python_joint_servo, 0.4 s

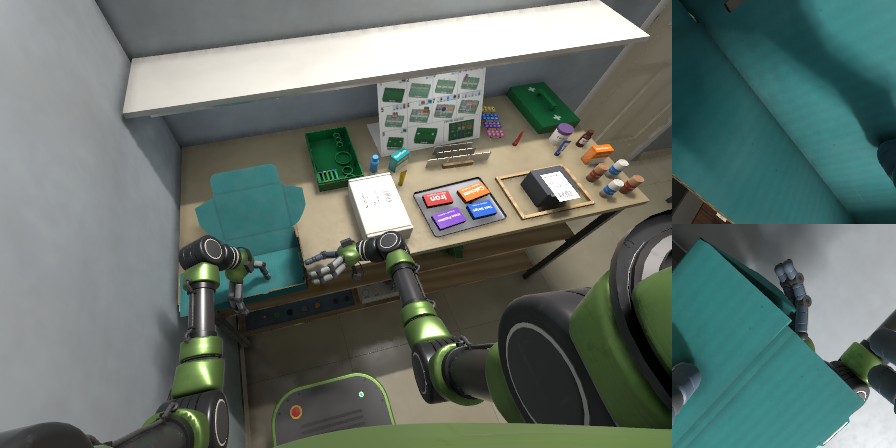R joints 5 1 72 65 -65 -154, 460 -32 885, -14 99 -8, -74 -5 67, 98, tips 0 -58 145, 12 57 146, -12 57 146. L joints -1 3 88 29 -78 149, 449 142 833, -37 -12 -92, 77 -60 -22, 110, tips 0 64 145, 12 -64 147, -12 -61 147. Torso joints 716. Base. Head -13 58. Camera 95 -17 1707, 51 -12 -85, -23 -97 0
right.servo_j([0.095, 0.019, 1.263, 1.128, -1.142, -2.681])
right.gripper.move(0.098)
right.move_thumb(0.000, -0.058, 0.145)
right.move_index(0.012, 0.057, 0.146)
right.move_middle(-0.012, 0.057, 0.146)
left.servo_j([-0.020, 0.047, 1.543, 0.512, -1.367, 2.598])
left.gripper.move(0.110)
left.move_thumb(0.000, 0.064, 0.145)
left.move_index(0.012, -0.064, 0.147)
left.move_middle(-0.012, -0.061, 0.147)
torso.move(0.716)
base.move(0.000, 0.000, 0.000)
head.move(-0.230, 1.018)

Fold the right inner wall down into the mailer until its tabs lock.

right.servo_j([0.034, 0.201, 1.112, 0.994, -1.045, -2.561])
right.move_thumb(0.000, -0.058, 0.146)
left.servo_j([-0.038, 0.074, 1.478, 0.473, -1.384, 2.621])
left.gripper.move(0.109)
left.move_thumb(0.000, 0.064, 0.146)
left.move_index(0.012, -0.063, 0.147)
left.move_middle(-0.012, -0.062, 0.147)
torso.move(0.715)
